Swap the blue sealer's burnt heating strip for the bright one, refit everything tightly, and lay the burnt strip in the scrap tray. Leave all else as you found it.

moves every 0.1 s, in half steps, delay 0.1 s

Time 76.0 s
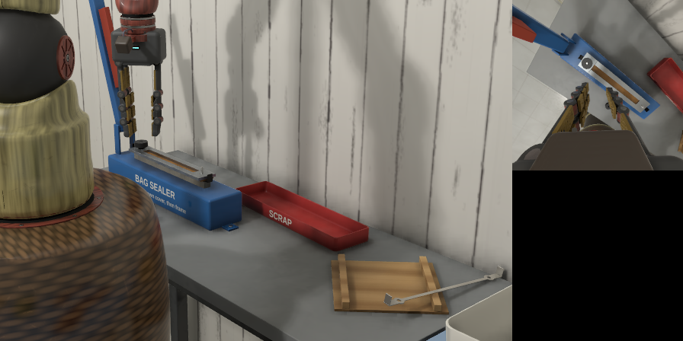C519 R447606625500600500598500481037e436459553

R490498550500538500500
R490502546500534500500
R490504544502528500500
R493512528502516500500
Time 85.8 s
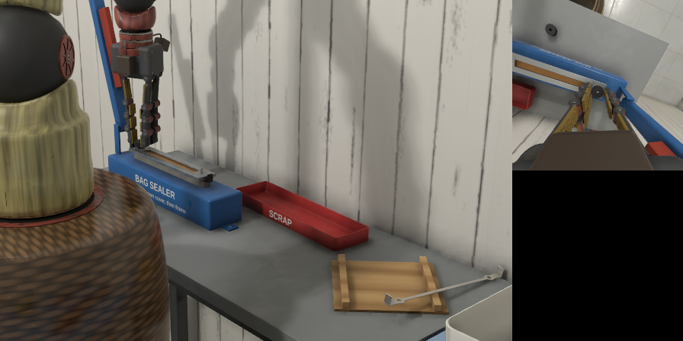C519 R444615638500600500409500542029e435469566

R498498498500602500500
R498498498500612500500
R498498498500612500500
R500496498500612500500
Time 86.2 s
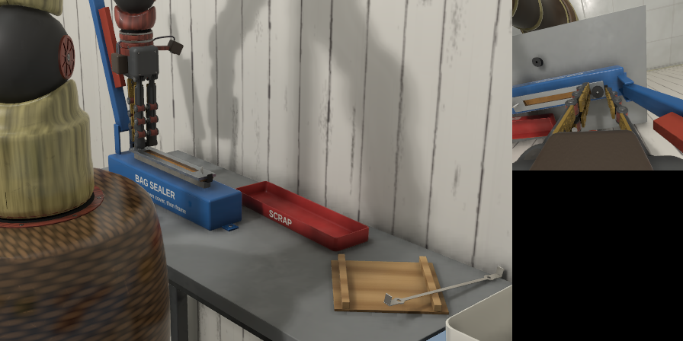C519 R444615638500600500456500590034e435469566

R500496496500612500500
R500496496500612500500
R500496498500612500500
R500496498500612498500
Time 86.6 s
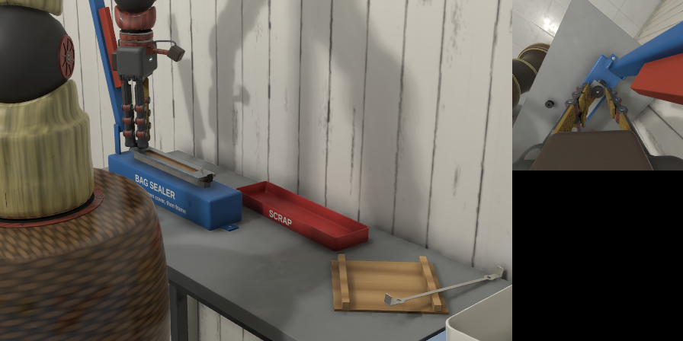C519 R444615638500600500541500591034e435469566

R500496498500612500500
R498496496500612500500
R500496496500612500500
R498496496500612500500
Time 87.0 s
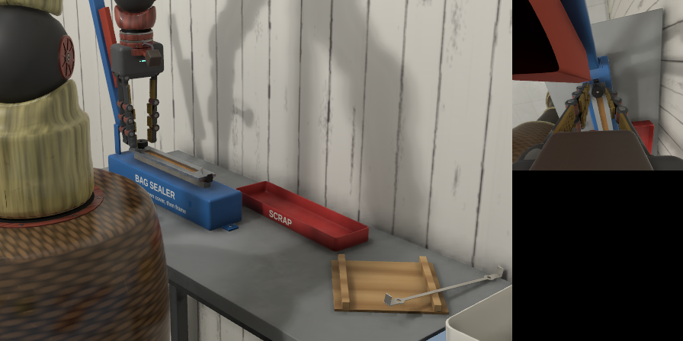C519 R444615638500600500594500535034e435469566

R500496498500612500500
R500496498500610500500
R500498498500610500500
R498498496500612500487
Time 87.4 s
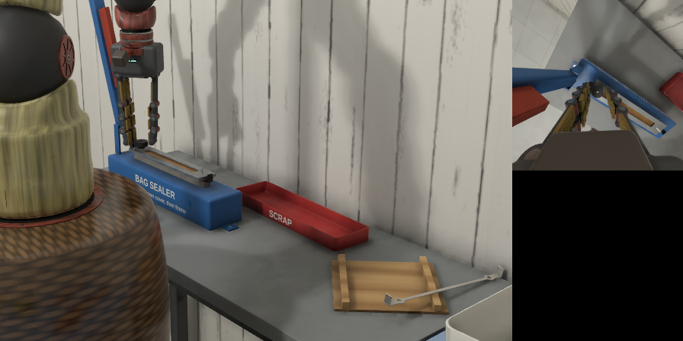C519 R444615639500600500595500469034e435469566

R498496496500612500500
R498496496500604500500
R500496498500568498500
R500496498500528498500
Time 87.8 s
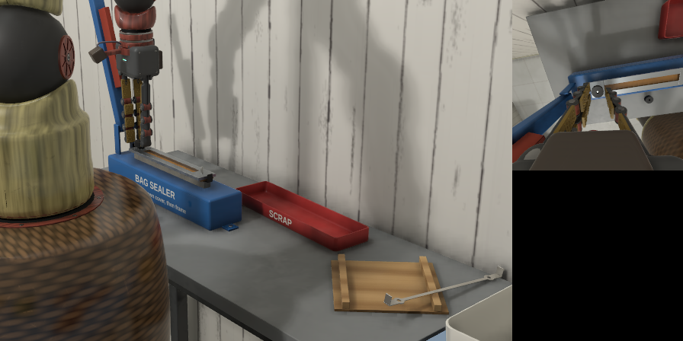C519 R444616638500600500546500411025e435470567

R500496498502506500500
hold
R500496498502500500495
Re499502516
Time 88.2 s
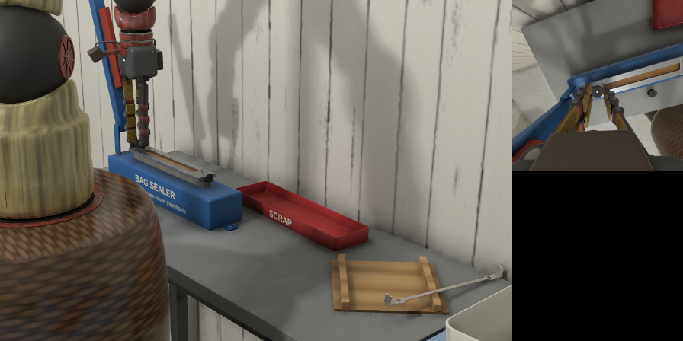C519 R444616638500600500544500410024e435469566

hold
hold
hold
R498496498500456500500
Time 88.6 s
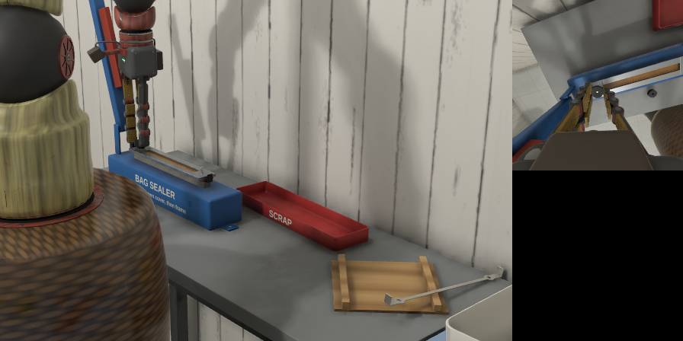C519 R444616638500600500544500410024e435469567

R500496498500412500500
R498496498500390500500
R498496498500388500500
R498496498500388500500
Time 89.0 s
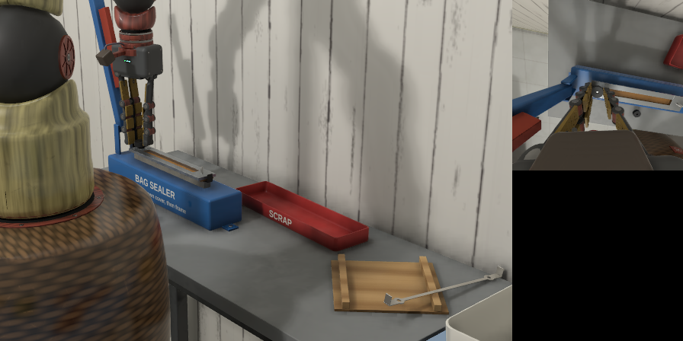C519 R444616638500600500586500448024e435469567

R498496498500388500500
R498496498500388500500
R498496498500388500500
R498496498500388500500
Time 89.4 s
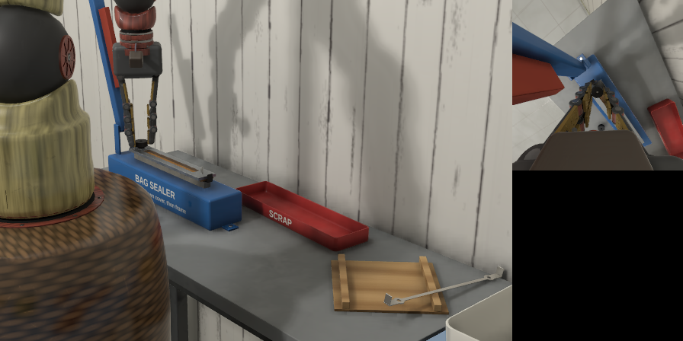C519 R444615638500600500597500524024e435469567

R498496498500388500500
R498496496500388500500
R498496496500388500500
R498496496500388500500
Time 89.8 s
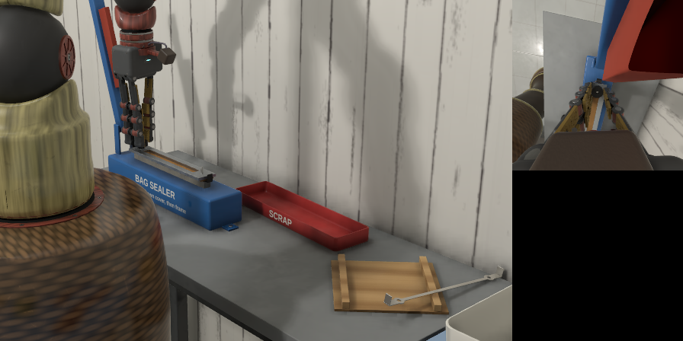C519 R444615639500600500552500586024e435469567

R498496496500388500500
R498496496500390500500
R498496496500390500500
R498496496500388500500
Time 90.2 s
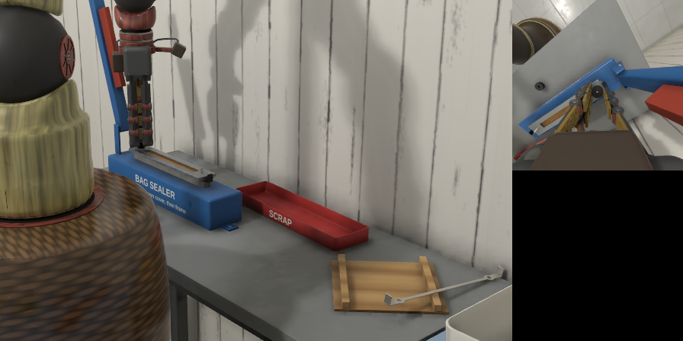C519 R444615639500600500477500597024e435469567

R500496496500388500510
R500496496500388500500
R500496496500402500500
R500496496500474500500
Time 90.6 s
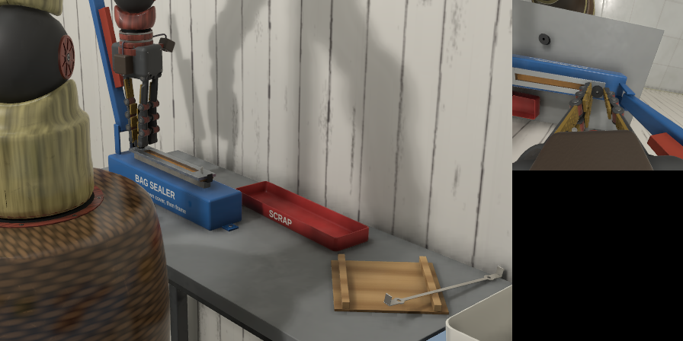C519 R444615639500600500415500553025e435469566

R500496498500556500500
R500496498500602500500
R498496498500612500500
R498496496500612500500
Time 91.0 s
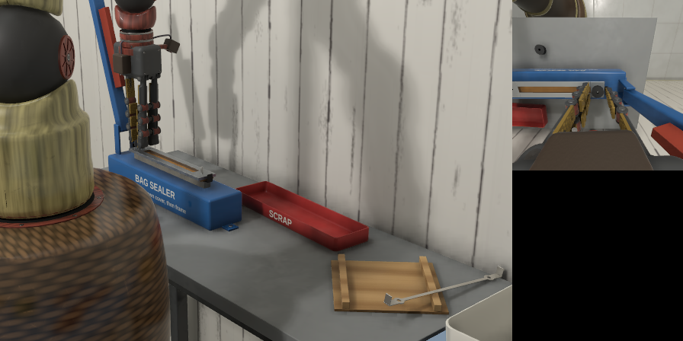C519 R444615638500600500447500585034e435469566

R500496498500612498500
R500496498500612498500
R500496498500612500500
R500496496500612500500
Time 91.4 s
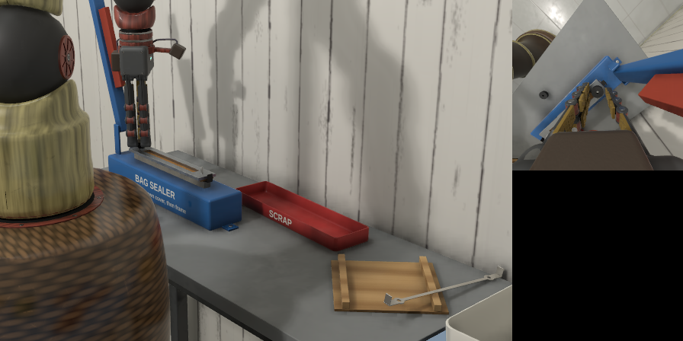C519 R444615639500600500513500599034e435469567

R500496496500612500500
R498496498500612500500
R498496498502612500500
R500496498502610500500
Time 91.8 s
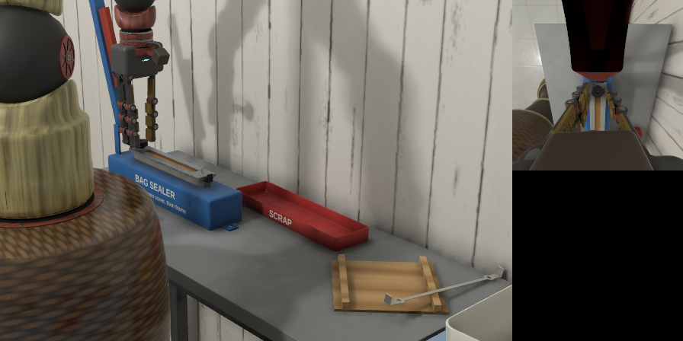C519 R444615639500600500579500561034e435469566

R500496496500610500500
R500496496500612500500
R498498498500612500500
R498498498500612500500
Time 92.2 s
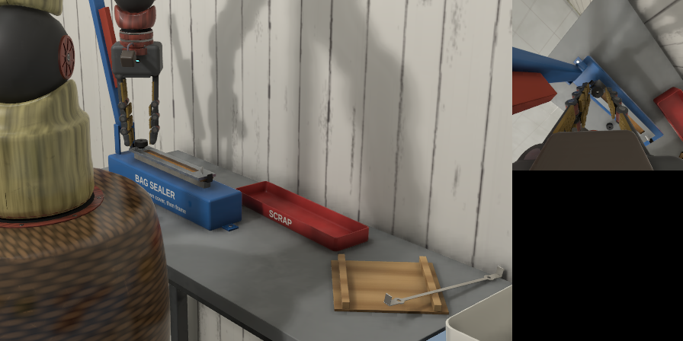C519 R444615639500600500598500478034e435469566

R500496498500612500487
R500496496500612500500
R500496496500604500500
R498496496500568500500
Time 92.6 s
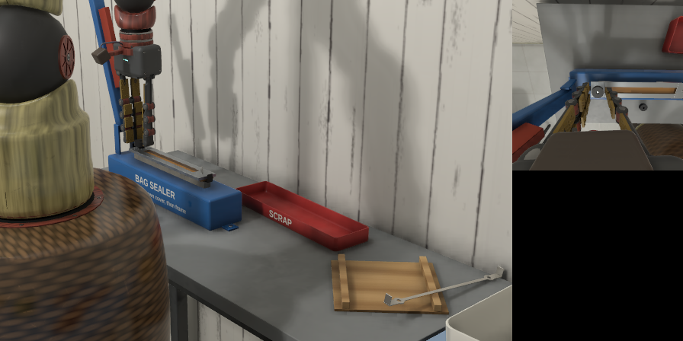C519 R444615639500600500562500421034e435469566

R500496498500528500500
Re499498512
hold
hold
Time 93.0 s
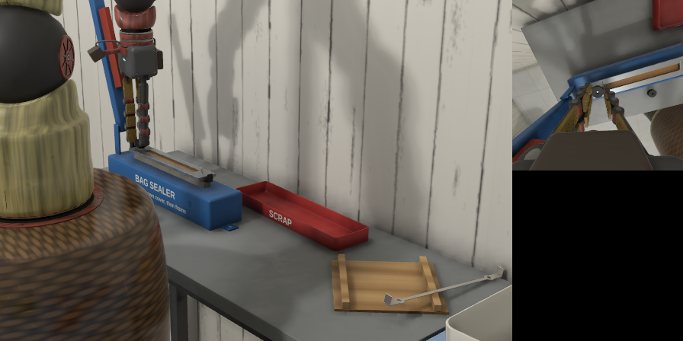C519 R444615638500600500544500410024e435469567

R500496498502500500495
hold
hold
R500496498500456500500
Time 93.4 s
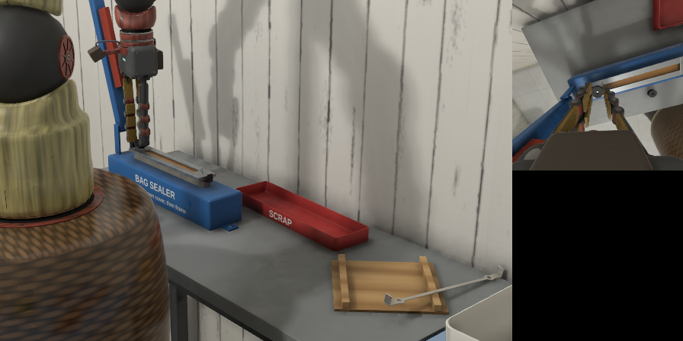C519 R444615638500600500544500410024e435469567

R498496498500412500500
R498496498500390500500
R498496498500390500500
R498496498500388500500
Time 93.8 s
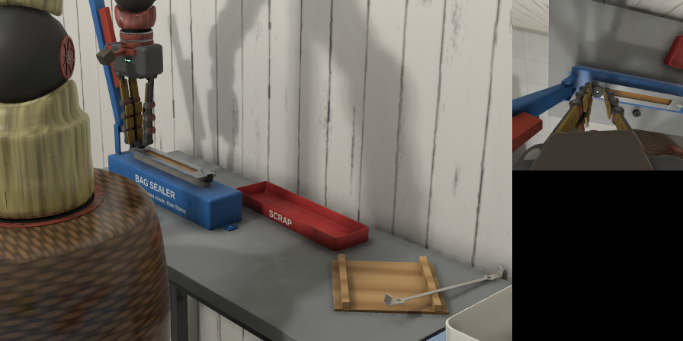C519 R444615638500600500590500457024e435469567

R500496498500388500500
R500496498500388500500
R498496498500388500500
R498496498500388500500
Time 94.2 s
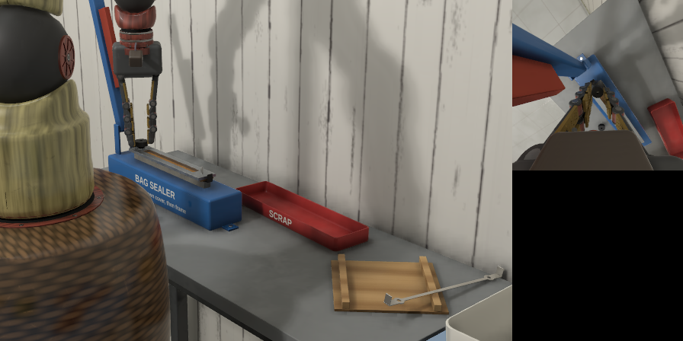C519 R444615638500600500597500524024e435469567

R498496498500388500500
R498496496500388500500
R498496496500388500500
R500496496500388500500
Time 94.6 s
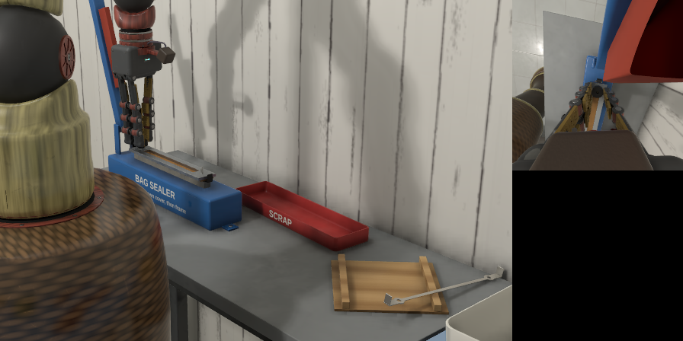C519 R444615639500600500543500590024e435469567

R500496496500388502500
R500496496500388502500
R500496496500388500500
R498496496500388500500
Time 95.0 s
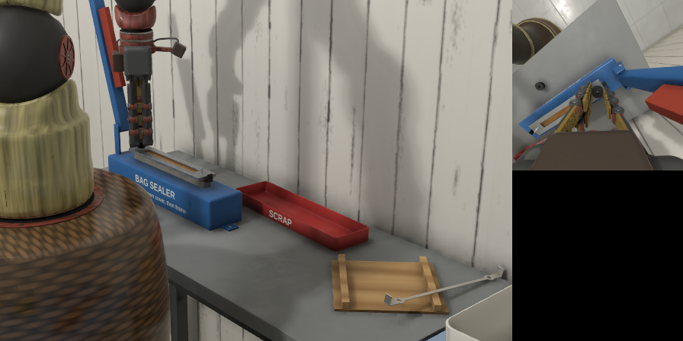C519 R444615639500600500476500597024e435469566

R498496496500388500510
R500496496500390500500
R500496498500404500500
R500496498500474500500
